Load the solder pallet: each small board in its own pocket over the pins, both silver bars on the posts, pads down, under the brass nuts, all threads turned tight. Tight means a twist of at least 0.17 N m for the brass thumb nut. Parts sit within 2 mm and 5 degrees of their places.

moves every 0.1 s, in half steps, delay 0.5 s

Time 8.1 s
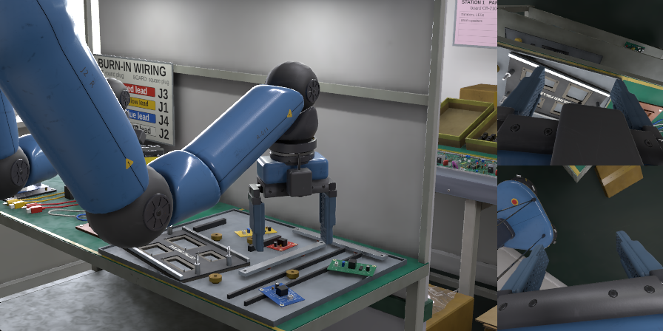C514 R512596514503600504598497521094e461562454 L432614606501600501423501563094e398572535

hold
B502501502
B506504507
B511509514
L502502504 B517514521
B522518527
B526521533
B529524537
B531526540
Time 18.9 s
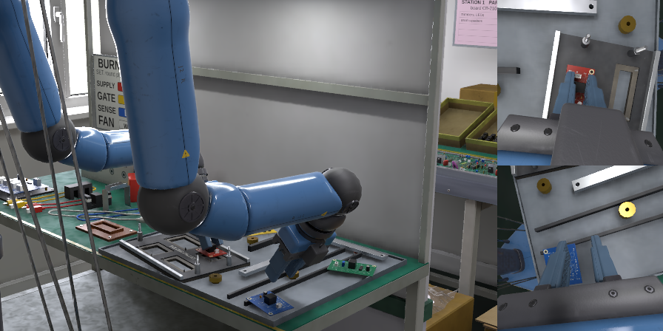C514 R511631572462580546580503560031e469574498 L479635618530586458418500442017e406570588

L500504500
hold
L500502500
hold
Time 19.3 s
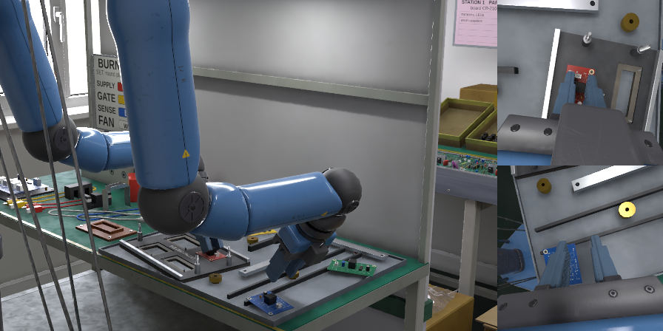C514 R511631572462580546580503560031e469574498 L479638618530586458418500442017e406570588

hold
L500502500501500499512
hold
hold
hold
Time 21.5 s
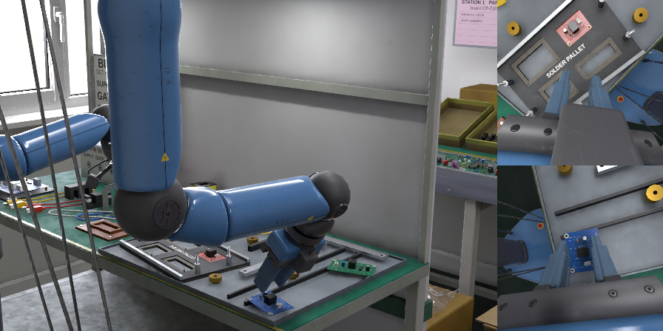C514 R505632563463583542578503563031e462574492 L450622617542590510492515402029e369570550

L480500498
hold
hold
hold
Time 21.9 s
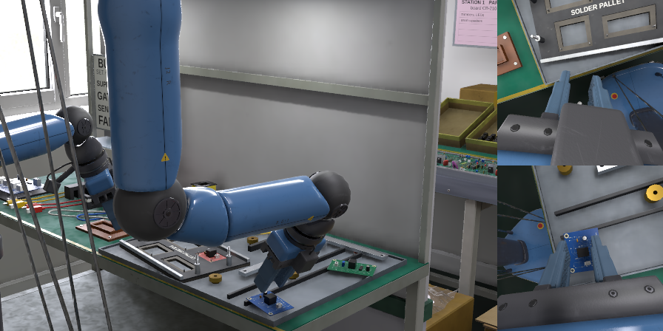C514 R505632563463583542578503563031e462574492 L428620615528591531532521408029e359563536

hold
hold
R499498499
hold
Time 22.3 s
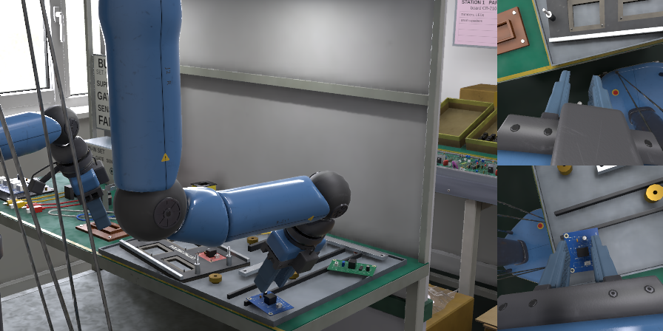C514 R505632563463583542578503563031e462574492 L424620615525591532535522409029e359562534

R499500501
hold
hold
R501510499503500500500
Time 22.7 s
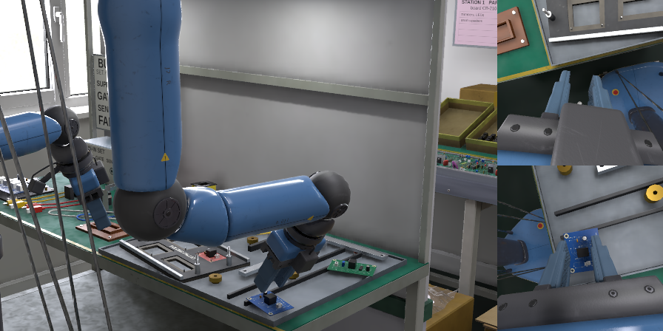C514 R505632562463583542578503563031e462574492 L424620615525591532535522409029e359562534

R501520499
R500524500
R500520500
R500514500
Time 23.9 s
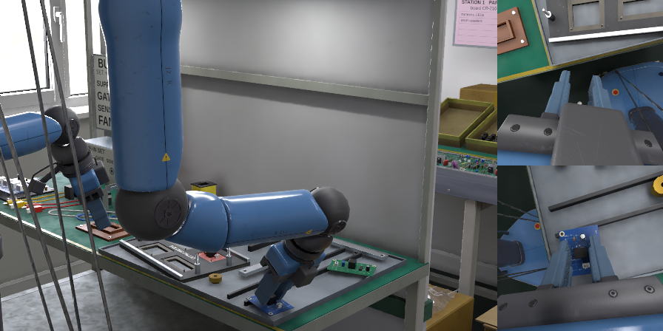C514 R505638563463582544578501563018e462574492 L424620615525591532535522409029e359562534

R489450509499500499500
R469440534
R447442562497502500500
R432460582499502499500
R424482591499502499500
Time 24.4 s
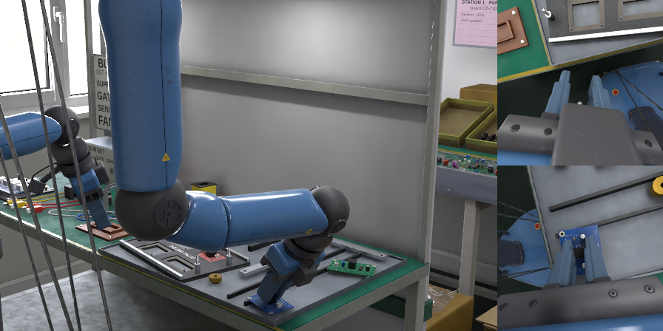C514 R505634563464582544578501563017e462574492 L424620615525591532535522409029e359562534

R423494592497502497500
R423500592496502496500
R423500592497504495500
R421500591497504495500
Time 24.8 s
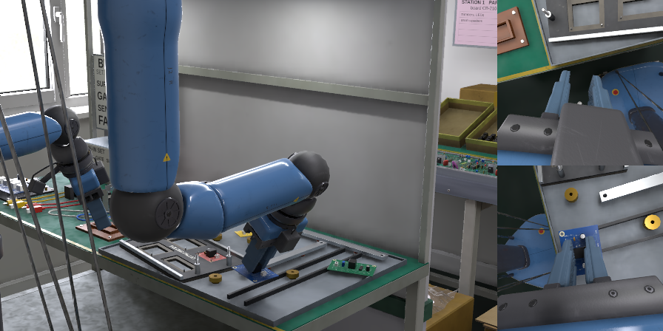C514 R495624575465584542579501562017e461574491 L424620615525591532535522409029e359562534

R420500592496502496500
R422502594497502497500
R423504595497504497500
R423508592497502497500
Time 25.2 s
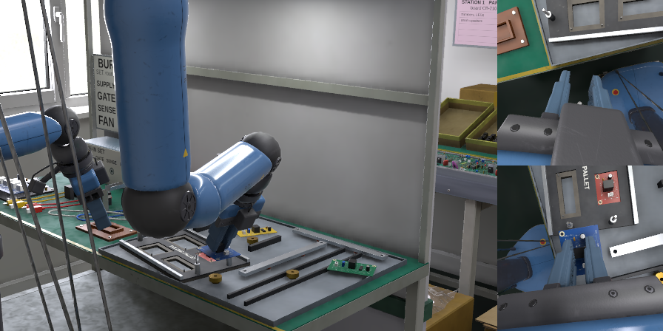C514 R478624595469586540580501560017e465574498 L424620615525591532535522409029e359562534

R430522585499502499500
R439538571499502499500
R461544546
R484542521
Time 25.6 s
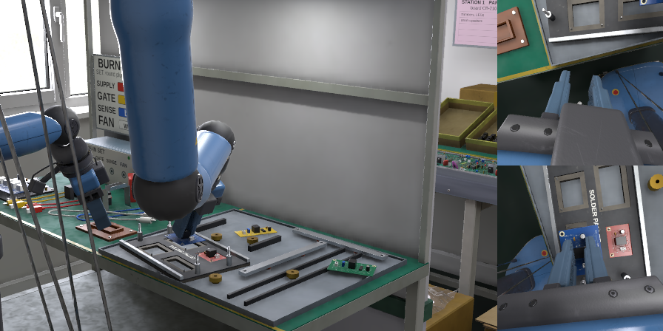C514 R460624615472588538581500558017e466572514 L424620615525591532535522409029e359562534

R497526506
hold
hold
R501500499
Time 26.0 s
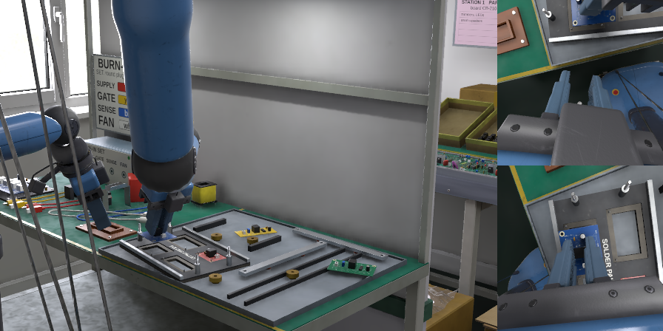C514 R447631631474589537582500558017e463566530 L424620615525591532535522409029e359562534

R500502500
R501504501
R503508503
R501510501
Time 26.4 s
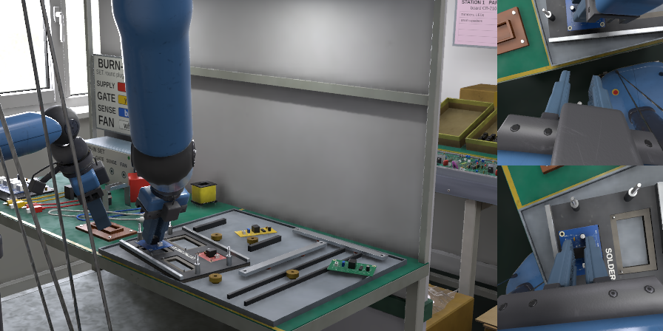C514 R447635631474589537582500558017e463565532 L424620615525591532535522409029e359562534

R501508499
R500508500
R500508500
R501508499500500497500
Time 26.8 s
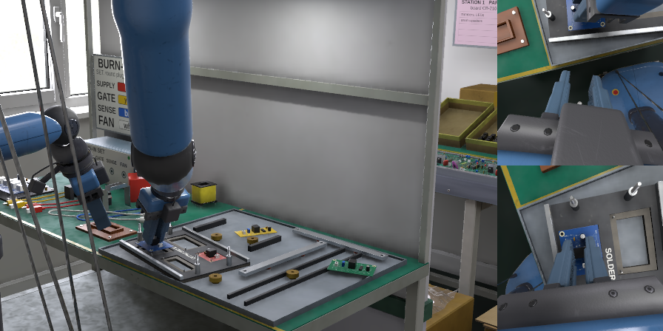C514 R447636632474589537582500558017e463565532 L424620615525591532535522409029e359562534

hold
R500502500
hold
hold
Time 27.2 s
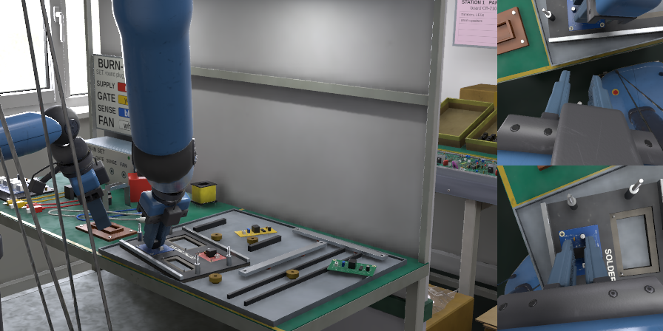C514 R447638632474589537582500558017e463565533 L424620615525591532535522409029e359562534

R500502500500500500514
L500500500
hold
R500502500
hold
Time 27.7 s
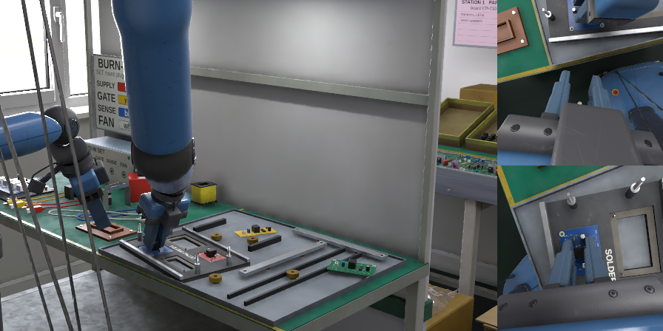C514 R447638632474589537582500558017e463565533 L424620615525591532535522409029e359562534

hold
R501484499
R505460497501498499500
R532452491507486490500
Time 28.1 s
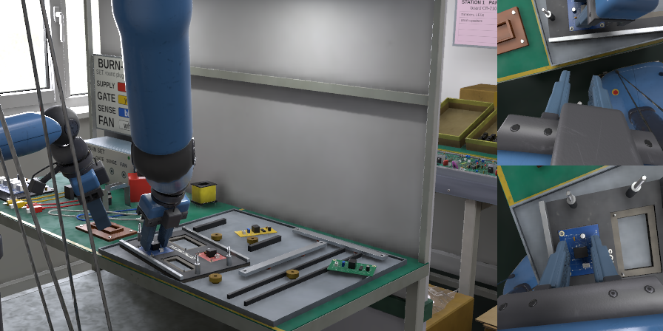C514 R447639632474589537582500558031e463565533 L424620615525591532535522409029e359562534

R574462483514468475500
R602478476520450459500 L513500506
R612490474522434445500 L537504522500500497500
R605498476519426437500 L563508538
R591500482512424433500 L587510553498500496500
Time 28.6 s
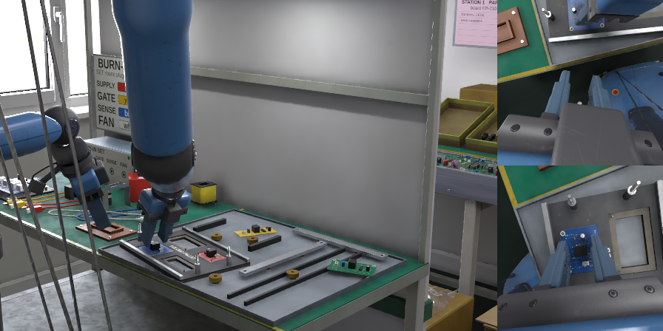C514 R448633631475589538580497559031e464566530 L424620615525591532535522409029e359562534

R578500484505424432500 L601510564498500493500
R573500485496422429500 L606510565497500489500
R567500482488422430500 L608510562495502488500
R564498482481424432500 L607510561494502486500
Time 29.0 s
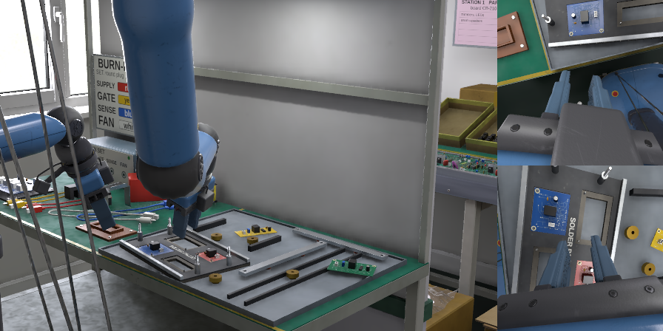C514 R470629626489589544543465583031e467570521 L429621618526591532536521409029e362566542

R561498482472424435500 L607508561492502485500
R559498483464424438500 L607510561492502485500
R559500483457424443500 L608510562492502485500
R559500483452424449500 L605510562492502488500
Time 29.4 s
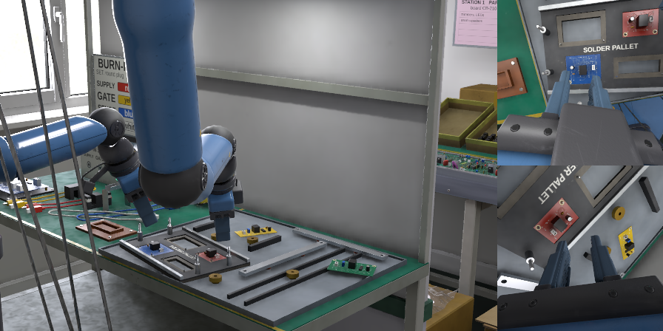C514 R488629622510589544469461586031e468571517 L451624632532590530537517409029e378573560

R560498481446424455500 L604512561494502489500
R561498477440424459500 L602514559494502492500
R562500475434426468500 L583518548497500495500
R565498475432426477500 L554522532
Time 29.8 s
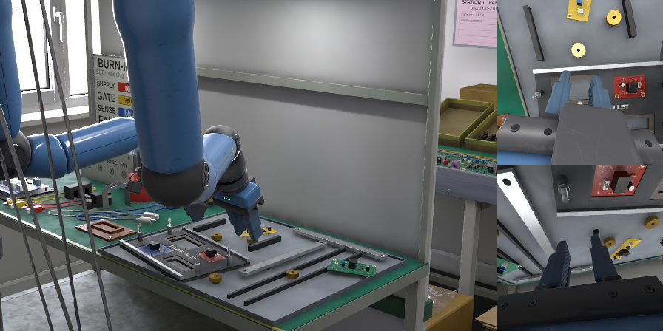C514 R501628618530589535416507554031e469570520 L476626645542588524537508407029e396573578

R575498473430426485500 L528522517499500499500
R586498470429424493500
R596498468433430499500
R601502465442440505500
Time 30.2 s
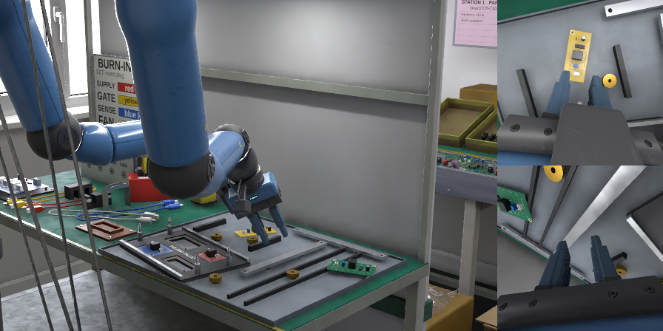C514 R515628613543588518412546489031e472567527 L499629659548586519536501407029e414566595

R592506469456456507500
R561516480473474506500 L500500500
R532516488487486502500
R511506497
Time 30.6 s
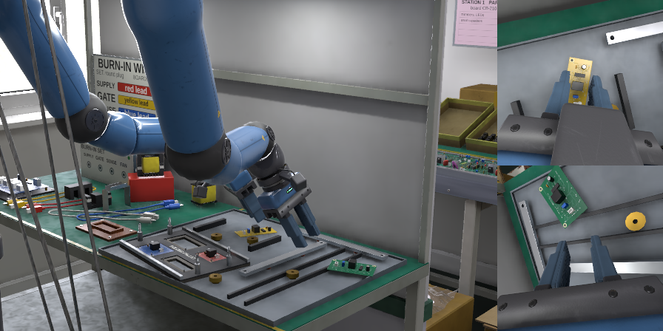C514 R533628607547588497442528424031e480561536 L504633662549585518536500407029e419563598

R500498500500498500500
R497498500
hold
L500506500
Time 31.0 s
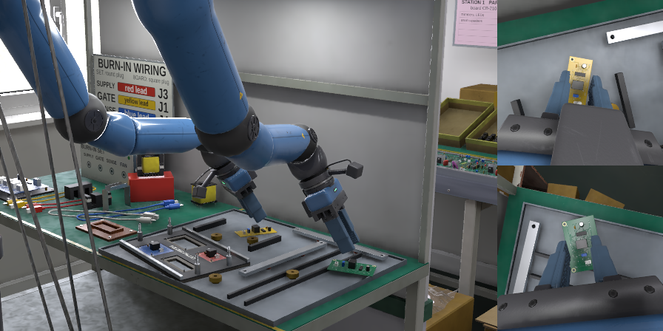C514 R550631602546588485466502406031e489555543 L504633662549585518536500407029e418563598

L501516501
L500522500
L500522500
L500518500
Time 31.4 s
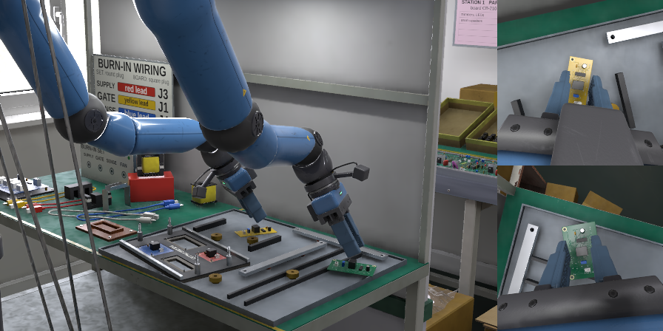C514 R551631601546588485468501405031e489555543 L504633662549585518536500407029e418563598

L500510500
L499506499500500500485
hold
hold
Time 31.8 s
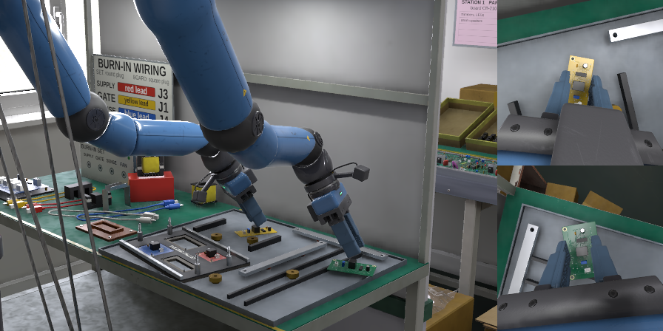C514 R551631601546588485468501405031e489555543 L504637662549585518536500407029e420563599

hold
hold
hold
L498488496500498500500
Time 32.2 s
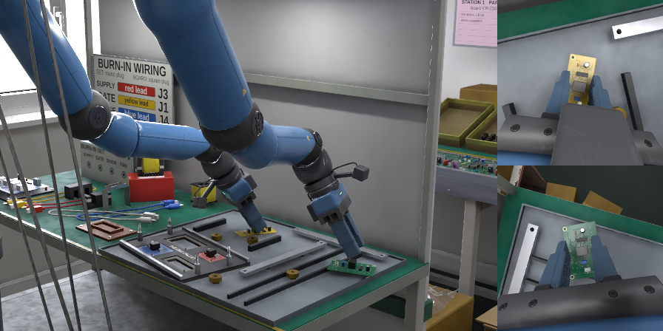C514 R551631601546588485468501405031e489555543 L504639662549585518536500407029e420562600

L492468491500494500496
L479458470500480500500
L456464442500460500500
L444476428501444499500
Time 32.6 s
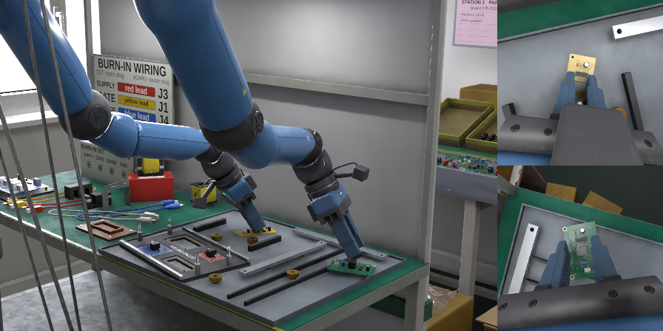C514 R551631601546588485468501405031e489555543 L504639662549585518536500407017e420562600

L442486432501432499500
L447494439500424500500
L450500445499420501500
L452502449499418501500
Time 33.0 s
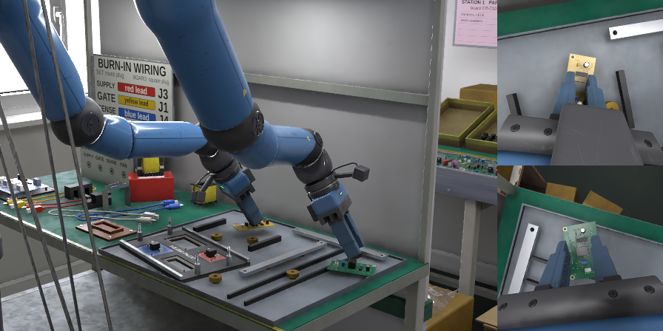C514 R551632602546588485467501405031e489555543 L501632658546585524546500411017e412568590

L452502446500414500500
L447500439500412500500
L439500430499412501500
L436502421499416501500
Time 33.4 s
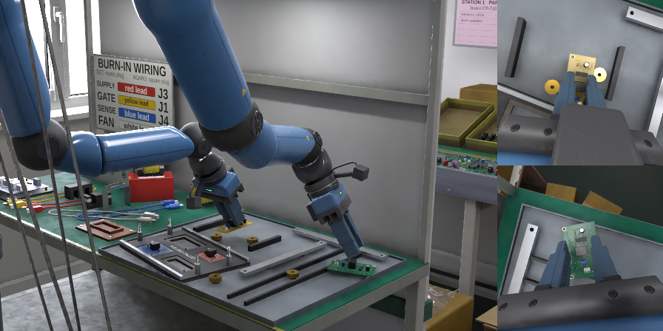C514 R551631601546588485467501405031e489555543 L488629643528585544585500447017e402572577

L436508416499430501500
L440514420499448501500
L458522441499468501500
L477526466499484501500
